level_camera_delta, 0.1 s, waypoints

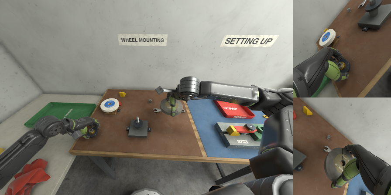R 136 392 392, 0 100 0, 1 0 100, 96, tips 15 -20 119, 21 114 120, 4 112 123, -13 109 120, -28 103 103. L -310 515 301, 0 100 -1, -38 -1 -93, 48, tips 15 -15 124, 21 -77 125, 4 -78 125, -13 -70 121, -27 -73 110. Base. Head -15 40. Camera 1433, 0 64 76, 100 0 0

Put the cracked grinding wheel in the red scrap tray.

R576501520500504500500t495524505i499475507m500482502r500495501l500500500 L500499500500500500486t500477495i499512498m501512497r500502500l500499500 B500500500 E504500
